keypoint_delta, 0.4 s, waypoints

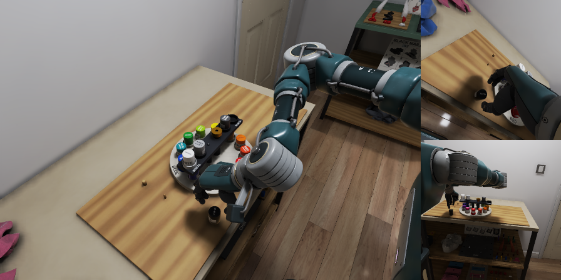R 5 519 308, 0 100 0, -85 -1 52, 49, tips 15 15 124, 23 78 125, 7 78 125, -10 40 66, -21 39 60. Base. Camera 609, -1 71 71, 100 1 0

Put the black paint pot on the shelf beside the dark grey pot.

R499518501504499497497499501t500500500i500501500m500499500r500500499l500500500 B499499500
